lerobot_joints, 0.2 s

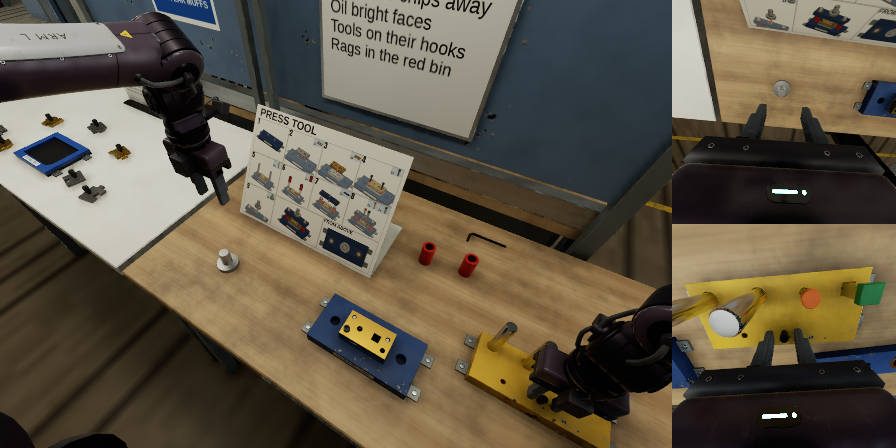R joints 97 76 -125 122 -65 -13 -26, 336 -317 52, 0 1 -100, -35 -94 -1, 29. L joints 123 42 -137 81 -71 27 103, 553 348 223, 0 0 -100, -34 -94 0, 49. Torso joints 796. Base. Camera 133 14 665, 65 12 -75, 18 -98 0
{"right_j1.pos": 97.4, "right_j2.pos": 76.0, "right_j3.pos": -125.1, "right_j4.pos": 122.4, "right_j5.pos": -64.7, "right_j6.pos": -12.8, "right_j7.pos": -26.3, "right_grip.pos": 26, "left_j1.pos": 123.5, "left_j2.pos": 42.2, "left_j3.pos": -136.9, "left_j4.pos": 80.9, "left_j5.pos": -71.1, "left_j6.pos": 27.3, "left_j7.pos": 103.4, "left_grip.pos": 45, "t1.pos": 796.4, "forward.pos": 0.0, "left.pos": 0.0, "turn_left.pos": 0.0}

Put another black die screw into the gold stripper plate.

{"right_j1.pos": 97.4, "right_j2.pos": 76.0, "right_j3.pos": -125.1, "right_j4.pos": 122.4, "right_j5.pos": -64.7, "right_j6.pos": -12.8, "right_j7.pos": -26.4, "right_grip.pos": 0, "left_j1.pos": 123.5, "left_j2.pos": 42.2, "left_j3.pos": -136.9, "left_j4.pos": 80.9, "left_j5.pos": -71.1, "left_j6.pos": 27.3, "left_j7.pos": 103.4, "left_grip.pos": 45, "t1.pos": 796.4, "forward.pos": 0.1, "left.pos": -0.2, "turn_left.pos": 0.0}
